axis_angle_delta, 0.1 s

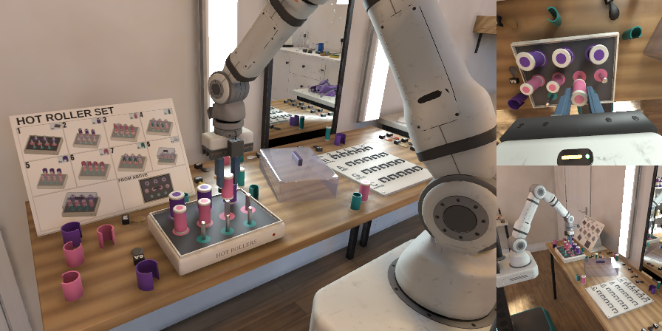R 525 128 147, 0 1 -100, -3 -100 -1, 28. Base. Camera -124 524 533, 74 -52 -41, -56 -83 3

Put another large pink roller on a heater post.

position: 0.1 -0.1 -1.5; gripper: 1.8
